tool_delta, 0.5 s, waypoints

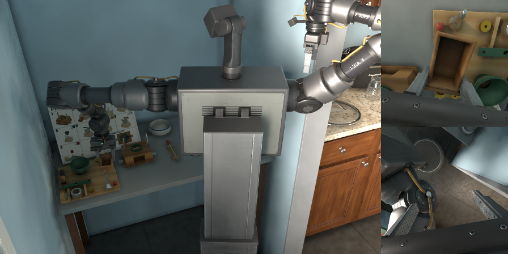R 407 556 1239, 0 100 0, 44 0 90, 110. L -433 1100 1414, 0 100 0, -99 0 -14, 56. Base. Camera 1201, -2 55 84, 100 3 0

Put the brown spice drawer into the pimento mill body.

R501501500 L507448499500500605490 B500500500
